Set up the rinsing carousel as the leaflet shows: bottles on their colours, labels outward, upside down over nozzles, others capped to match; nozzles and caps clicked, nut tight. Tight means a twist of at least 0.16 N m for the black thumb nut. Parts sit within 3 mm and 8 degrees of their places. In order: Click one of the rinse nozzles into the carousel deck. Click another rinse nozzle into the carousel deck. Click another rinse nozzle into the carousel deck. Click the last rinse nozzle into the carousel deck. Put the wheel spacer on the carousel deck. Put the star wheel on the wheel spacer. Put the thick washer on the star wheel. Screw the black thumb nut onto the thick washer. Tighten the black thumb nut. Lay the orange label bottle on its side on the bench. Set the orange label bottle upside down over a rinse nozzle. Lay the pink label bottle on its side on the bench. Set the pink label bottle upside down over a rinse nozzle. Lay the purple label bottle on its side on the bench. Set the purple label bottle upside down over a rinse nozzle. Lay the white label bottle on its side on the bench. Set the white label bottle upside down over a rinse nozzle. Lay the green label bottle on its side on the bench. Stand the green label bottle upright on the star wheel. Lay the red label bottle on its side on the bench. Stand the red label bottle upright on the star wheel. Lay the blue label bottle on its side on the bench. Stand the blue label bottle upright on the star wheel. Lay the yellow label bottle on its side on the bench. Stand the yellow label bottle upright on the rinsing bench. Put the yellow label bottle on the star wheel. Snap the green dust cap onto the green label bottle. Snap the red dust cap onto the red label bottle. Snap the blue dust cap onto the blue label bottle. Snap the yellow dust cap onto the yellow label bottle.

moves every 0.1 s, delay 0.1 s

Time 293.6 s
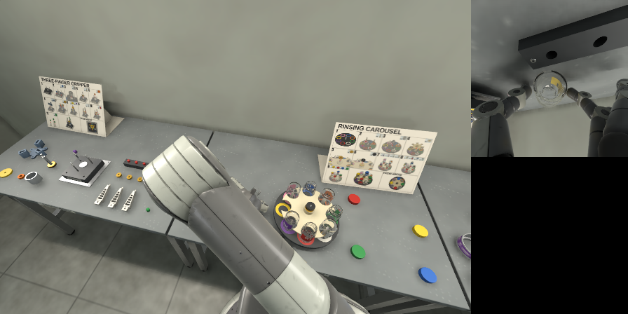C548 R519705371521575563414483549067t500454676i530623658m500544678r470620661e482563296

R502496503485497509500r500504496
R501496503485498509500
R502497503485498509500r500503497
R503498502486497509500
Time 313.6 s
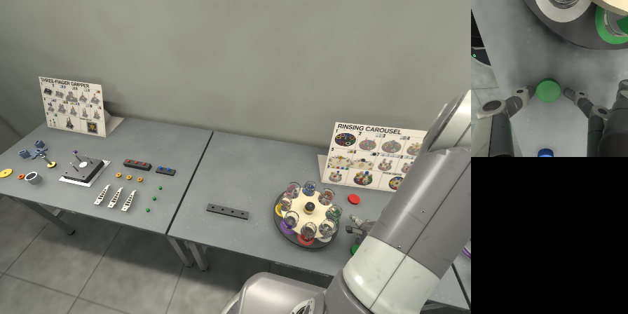C548 R619707314501600502535498594053t500460676i530624657m500537678r470625657e583546301

Rt500505500m500495500
R500498500t500501500m500499500
R499487501501503500500t500506499i500498502m500490498r500499501
R498473503500507500500t500513496i500494505m500478493r500495504
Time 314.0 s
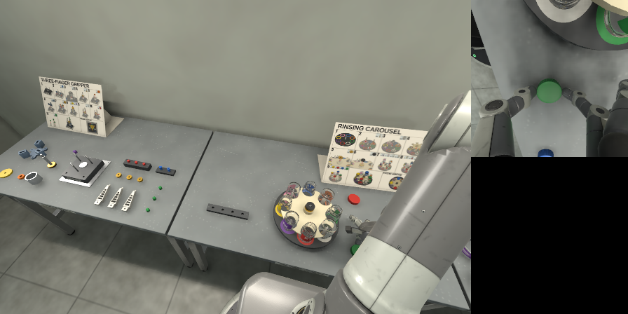C548 R619706314501600502535498594047t500464676i530624657m500534678r470625657e582546300

R494460507500509500500t500519494i500493506m500470489r500491507
R491452511500511500500t500519494i500492506m500472490r500492507
R490448513500513500500t500520494i500492506m500471490r500492506
R489449515499514500500i500492506r500492506
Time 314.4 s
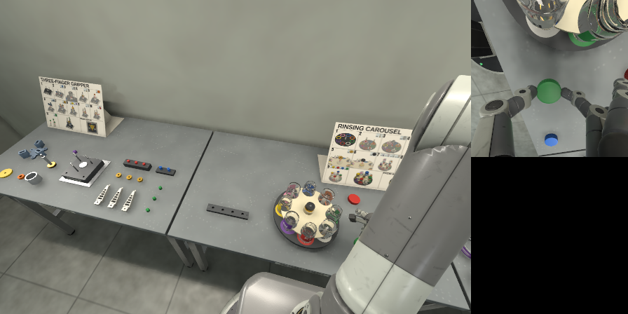C548 R617690317501600503548497588043t500465675i530618663m500531677r470617663e568537295

R485455520499518501500i500492505r500492505
R481462525499522501500i500492505r500492505
R477476531499528500500i500492505r500492505
R474490537499532500500i500492505r500492505e474505514
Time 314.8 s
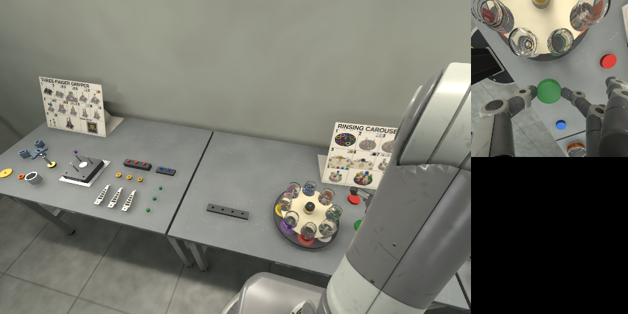C548 R610670325502600502570497572043t500465675i530608670m500531677r470608670e553529285

R473500537499532501500e475509522
R475504533500528500500e479510521
R485509520501518500500e487509518
R494513508501508500500
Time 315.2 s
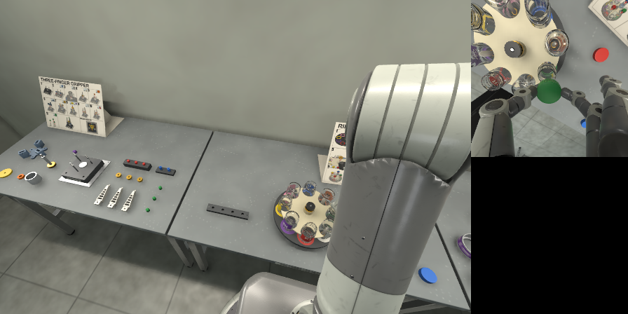C548 R599668340502600500595498532043t500465675i530600674m500531677r470600674e542532292

R499510502
R500505500
R499501500
hold
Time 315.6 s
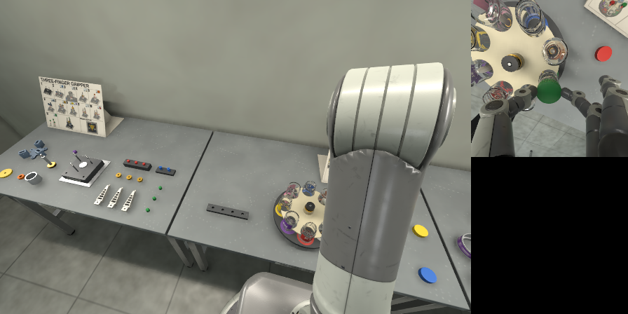C548 R597672343503600501597497525043t500465675i530600675m500531677r470600675e541535297

hold
hold
R500500501
R500501502
R500503502499500501500
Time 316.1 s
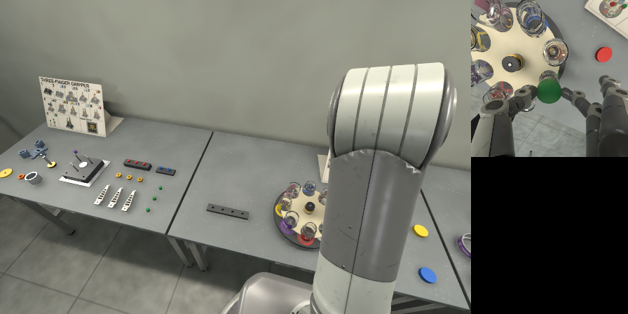C548 R597672343503600501597497525043t500465675i530600675m500531677r470600675e541535296

R500505501
R500506500
R500505499
R500505499
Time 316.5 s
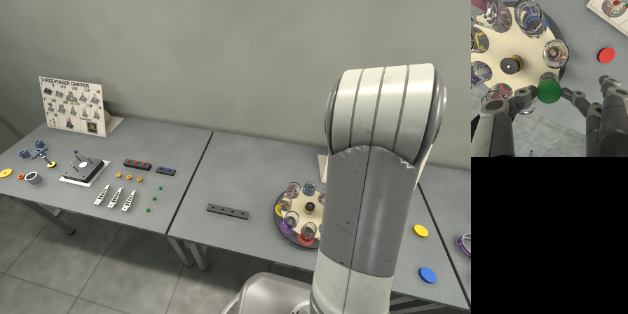C548 R597675343502600500597498525043t500465675i530600675m500531677r470600675e541536299

R500506500
R500506500
R500505500
R500505500
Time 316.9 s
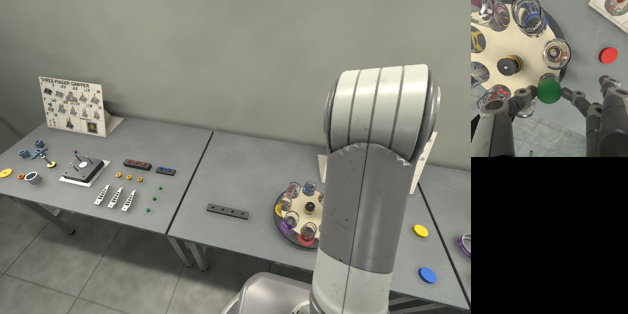C548 R597677343502600500597498525043t500465675i530600675m500531677r470600675e542537300

R500505500
R500505500
hold
hold
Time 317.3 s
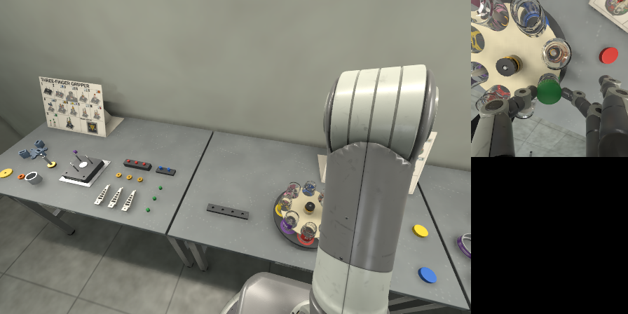C548 R597678344502600500597498525043t500466675i530600675m500531677r470600675e542537301

R500503500
hold
R500504500
hold
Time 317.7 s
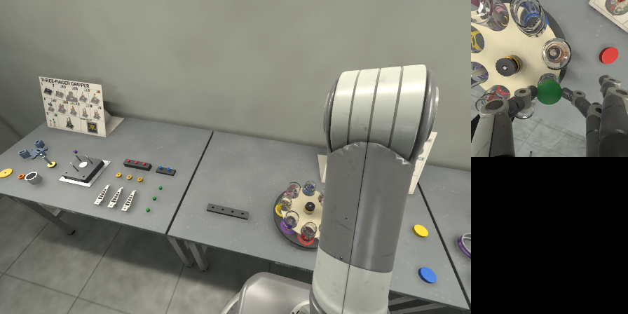C548 R597678344502600500597498525043t500466675i530600675m500531677r470600675e542537301

R500505500
hold
hold
R500500500
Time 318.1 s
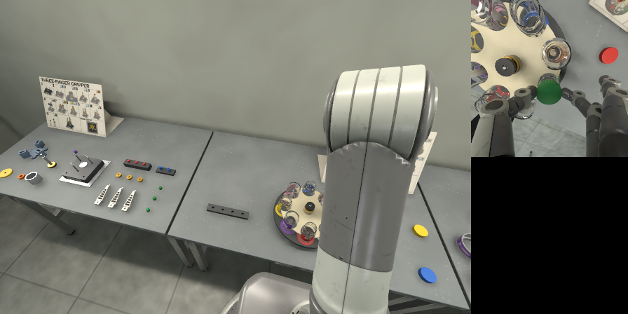C548 R597678344502600500597498525043t500466675i530600675m500531677r470600675e542538302

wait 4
R500500500500500500500
hold
hold
hold
Rt500514497m500478494
Rt500505499m500492498
Rt500499500m500501500
Rt500498500m500502500
